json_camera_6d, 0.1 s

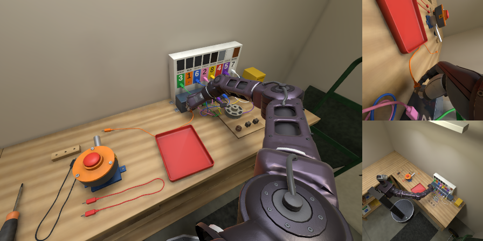R 48 -56 747, -21 29 93, -90 32 -30, 2, tips 16 29 104, 16 49 105, 5 38 53, -8 36 47, -18 36 42. Base. Head -37 46. Camera 546, 0 -69 -72
{"arm": {"position": [0.048, -0.056, 0.747], "rotation": [0.386, 0.902, -0.194, -0.898, 0.319, -0.304], "gripper": 0.002, "thumb": [0.016, 0.029, 0.104], "index": [0.016, 0.049, 0.105], "middle": [0.005, 0.038, 0.053], "ring": [-0.008, 0.036, 0.047], "little": [-0.018, 0.036, 0.042]}, "base": [0.000, 0.000, 0.000], "head": [-0.644, 0.803]}

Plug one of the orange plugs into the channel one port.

{"arm": {"position": [0.046, -0.058, 0.751], "rotation": [0.386, 0.902, -0.194, -0.898, 0.319, -0.304], "gripper": 0.000, "thumb": [0.018, 0.047, 0.097], "index": [0.016, 0.029, 0.096], "middle": [0.005, 0.038, 0.052], "ring": [-0.009, 0.035, 0.047], "little": [-0.018, 0.036, 0.042]}, "base": [0.000, 0.000, 0.000], "head": [-0.644, 0.803]}
